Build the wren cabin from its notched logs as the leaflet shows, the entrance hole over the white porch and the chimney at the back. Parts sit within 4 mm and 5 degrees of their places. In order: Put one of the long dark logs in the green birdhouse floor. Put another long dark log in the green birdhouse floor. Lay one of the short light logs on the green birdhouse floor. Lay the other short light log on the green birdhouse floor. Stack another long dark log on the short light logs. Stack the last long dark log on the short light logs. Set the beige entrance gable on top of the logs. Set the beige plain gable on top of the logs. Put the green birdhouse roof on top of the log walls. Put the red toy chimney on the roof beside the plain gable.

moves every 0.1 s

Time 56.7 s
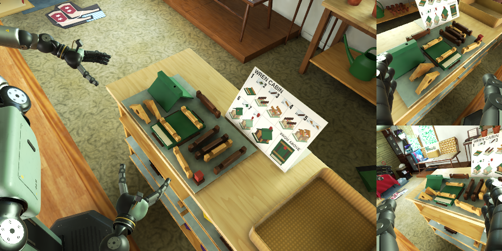C552 R469710358522515596592529474126t500425645i523574647m500574647r477574647e414690222 L410712487586550489487501401126t500576645i523426647m500426647r477426647e292638455

R499499500 L499499500
R499498500 L499498500
R499493499e500493500 L499493499e500494500
R499487499e500486500 L499487499e500487500
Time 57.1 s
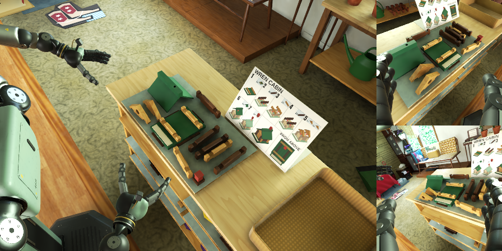C552 R469708358522515596592529474126t500425645i523574647m500574647r477574647e414689222 L410710486586550489487501401126t500576645i523426647m500426647r477426647e292637455

R499481499e500481500 L498481500e500481500
R499477499e500479500 L498477500e500479499
R498472500e499477500 L499472500e499477497
R498475500e500478500 L499475499e499478498
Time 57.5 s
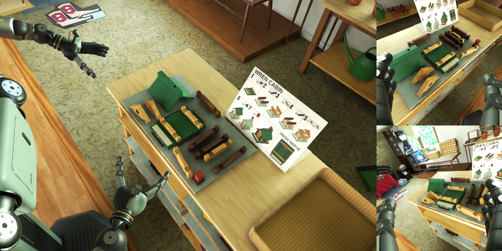C552 R469698358522515596592529474126t500425645i523574647m500574647r477574647e414680222 L410700487586550489487501401126t500576645i523426647m500426647r477426647e291628454

R499478499e500479500 L499478499e500479500
R499479499e500479500 L499480500e500480501
R499478500e500479500 L499479500e500480500
R499480500e501481500 L498480500e500480500
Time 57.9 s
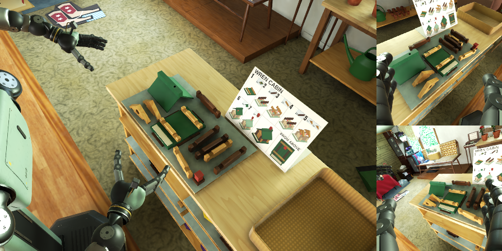C552 R469689358522515596592529474126t500425645i523574647m500574647r477574647e414671222 L410691487586550489487501401126t500576645i523426647m500426647r477426647e291619454

R499480500e500480500 L499479499e500479500
R499479500e500480500 L499479499e500480501
R499478499e500479500 L499478499e500479500
R499478499e500479500 L499479500e500479500
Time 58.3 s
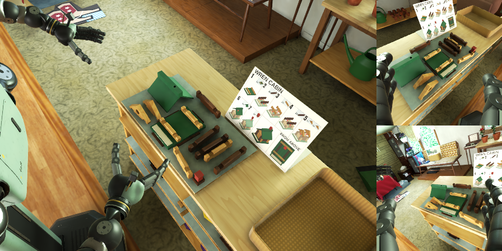C552 R469680358522515596592529474126t500425645i523574647m500574647r477574647e414662222 L410682486586550489487501401126t500576645i523426647m500426647r477426647e291610454

R499479499e500479500 L498479500e500479500
R498480500e500480500 L498479500e500480500
R498478500e500479500 L499478500e500479500
R499480500e500480500 L499480499e500480501
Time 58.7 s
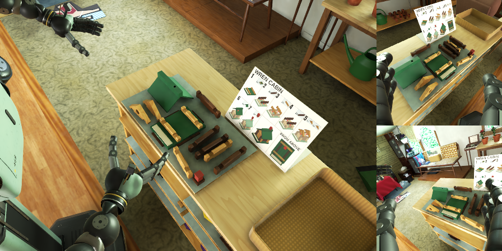C552 R469672358522515596592529474126t500425645i523574647m500574647r477574647e414653222 L410674487586550489487501401126t500576645i523426647m500426647r477426647e291601454

R499484499e501481500 L499485499e501481504
R499490499e500487500 L499491499e501487504
Re500494500 L499496500
hold
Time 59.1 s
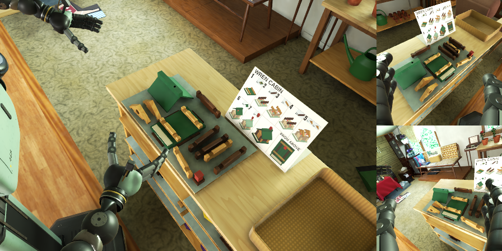C552 R469668358522515596592529474126t500425645i523574647m500574647r477574647e414647222 L410670487586550489487501401126t500576645i523426647m500426647r477426647e292596455

hold
hold
hold
R498499500 B503500505
B511501515
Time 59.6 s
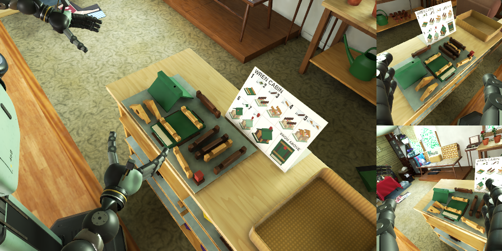C552 R469668359521515597593529475126t500425645i523574647m500574647r477574647e415647223 L409670487586550490488501401126t500576645i523426647m500426647r477426647e292596455

B520502529
B529503542
B538504553
B545505561
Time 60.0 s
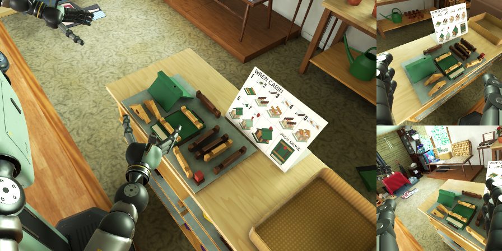C552 R478667378508514599595529488126t500425645i523574647m500574647r477574647e442649237 L401668497587550503502502400126t500576645i523426647m500426647r477426647e291596453

B550505568
B551506573
B551507575
B550508574
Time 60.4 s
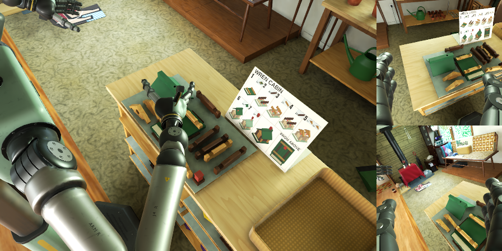C552 R488666420486515598595528509126t500425645i523574647m500574647r477574647e487654272 L387670519585549521524500403126t500576645i523426647m500426647r477426647e292597454

R512505500 B546506569
B541504561
B534503553
B525503541
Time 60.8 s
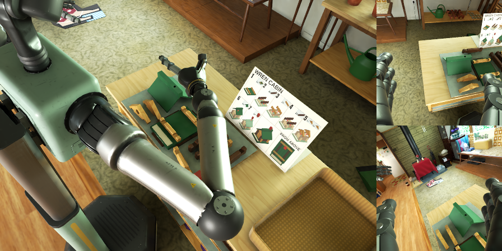C552 R497669452469515594592530525126t500425645i523574647m500574647r477574647e515649304 L380670532579551535540501408126t500576645i523426647m500426647r477426647e292596444

B516503528
R493496493 B508502513
hold
R508502497
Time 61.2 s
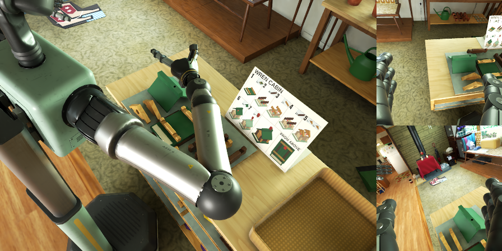C552 R491667457466515593591529529126t500425645i523574647m500574647r477574647e520646314 L371670533578550538543501410126t500576645i523426647m500426647r477426647e291596441

hold
hold
hold
hold
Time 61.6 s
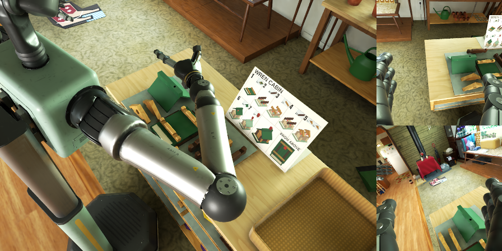C552 R493668457466515593591529529126t500425645i523574647m500574647r477574647e521647314 L373670533578550538543501410126t500576645i523426647m500426647r477426647e291596442

hold
hold
hold
R510494506500506512500
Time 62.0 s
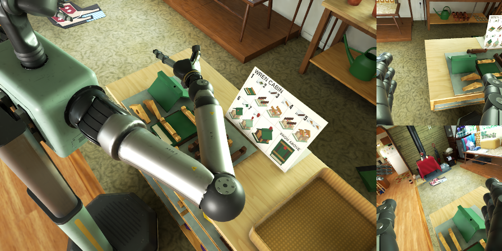C552 R493667457467514593591531528126t500425645i523574647m500574647r477574647e521647314 L373670533578550538543501410126t500576645i523426647m500426647r477426647e291596442

R519488515501512526500t500504500i500496500m500496500r500496500
R528484521503515539500t500507500i500493500m500493500r500493500
R534483522504517546500t500510500i500490500m500490500r500490500
R538486520505517550500t500510500i500490500m500490500r500490500
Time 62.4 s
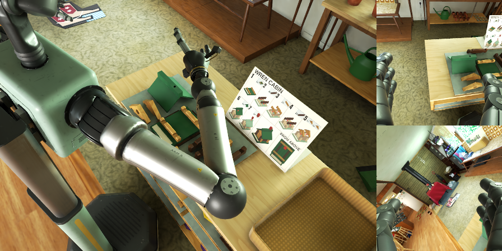C552 R507661467486497599562578511114t500433646i523564647m500564647r477564647e524657319 L373670533578550538543501410126t500576645i523426647m500426647r477426647e291596442

R540488516507516552500t500509500i500490500m500490500r500490500
R541492511510515552500t500507499i500490499m500490499r500490499
R540496508511514552500t500506499i500489499m500489499r500489499
R540501505513512552500t500506500i500489500m500489500r500489500
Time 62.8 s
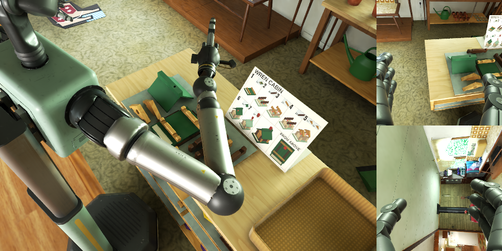C552 R525658472515485598492598517092t500442645i523551646m500551646r477551646e525670326 L373670533578550538543501410126t500576645i523426647m500426647r477426647e291596442

R539504503515512551500t500507499i500489500m500489500r500489500
R539511500517511551500t500508499i500489500m500489500r500489500
R537515498519511551500t500509500i500489500m500489500r500489500
R535519495520511549500t500510500i500489500m500489500r500489500e493530517
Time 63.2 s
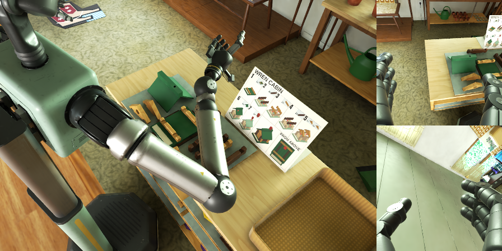C552 R543664473544484589433559544071t500450645i523538646m500538646r477538646e524684332 L373670533578550538543501410126t500576645i523426647m500426647r477426647e291596442

R532523493521511548500t500510500i500488500m500488500r500488500
R529529492522512548500t500510500i500488500m500488500r500488500
R526533491524513548500t500510500i500489500m500489500r500489500
R522536490525514546500t500511500i500495500m500495500r500495500
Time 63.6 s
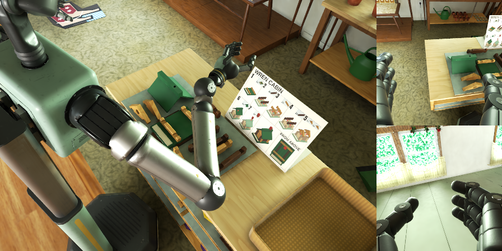C552 R556677469566497575426485565046t500461645i523525647m500525647r477525647e518697339 L373670533578550538543501410126t500576645i523426647m500426647r477426647e291596442

R518540489526515544500t500511500i500496500m500496500r500496500
R514544488527517544500t500512500
R510547488527519544500t500502500e471537525
R504548488527520542500t500508498i500494499m500494499r500494499e468535527
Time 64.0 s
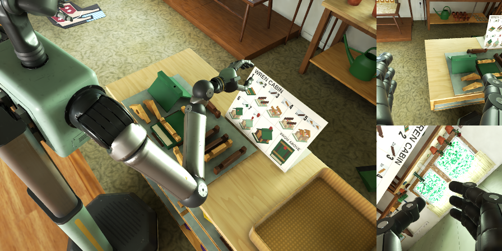C552 R562697465578520559474424560034t500470645i523522646m500522646r477522646e507714348 L373670533578550538543501410126t500576645i523426647m500426647r477426647e291596442

R500551488527522541500t500502500i500500501m500500501r500500501e464534529
R494553487527524541500t500505500i500501500m500501500r500501500
R489554487527527540500t500504500i500499500m500499500r500499500
R482554488526529539500t500502500i500501500m500501500r500501500
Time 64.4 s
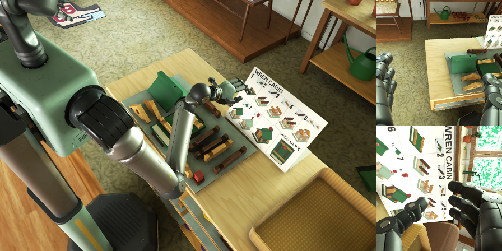C552 R558722459576548543544413521028t500475645i523521647m500521647r477521647e490727360 L373670533578550538543501410126t500576645i523426647m500426647r477426647e291596442

R477554490524530537500
R472553491522532536500
R469548493520532534500e500498528 L500499498
R475533496514524525500e534485500
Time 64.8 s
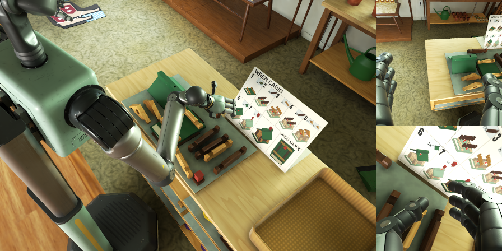C552 R545743456561573531579448468029t500475645i523522647m500522647r477522647e481731373 L372670533578550538543501410126t500576645i523426647m500426647r477426647e291596442

R484520496508516516500e549479483
R491515493504512511500e538482485
R490513494504511510500e520489494
R488512496504511510500e508495498
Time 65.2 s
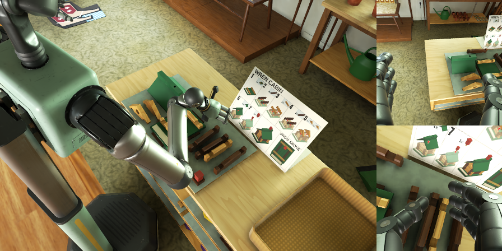C552 R540751454553581526579465449029t500475645i523522647m500522647r477522647e495724368 L373670533578550538543501410126t500576645i523426647m500426647r477426647e291596442

R486511498504510510500e499501499
R485513498505511511500e494504499
R477519497507517516500e491506499
R470523496507522520500e485508499
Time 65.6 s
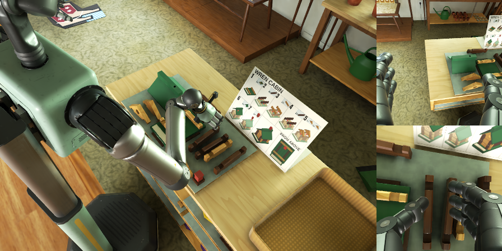C552 R530758453541589523570486430029t500475645i523522647m500522647r477522647e493726367 L373670533578550538543501410126t500576645i523426647m500426647r477426647e291596442

R479515497505516513500e486506499
R492505498502506505500
hold
hold
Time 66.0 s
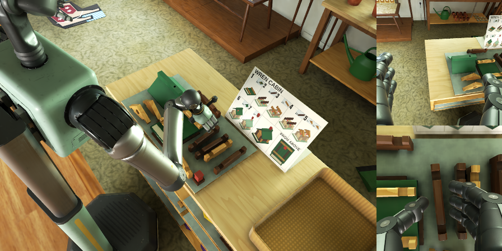C552 R527761453535591521564493423029t500475645i523522647m500522647r477522647e490727367 L373670533578550538543501410126t500576645i523426647m500426647r477426647e291596442

hold
hold
R501499497
hold
hold
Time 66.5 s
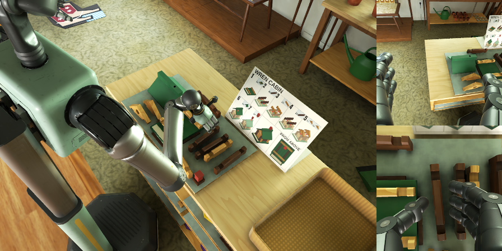C552 R527761453535591521564493423029t500475645i523522647m500522647r477522647e490727367 L373670533578550538543501410126t500576645i523426647m500426647r477426647e291596442

hold
R500509499e483508502
R499518499e463516505
R499525498e449519508
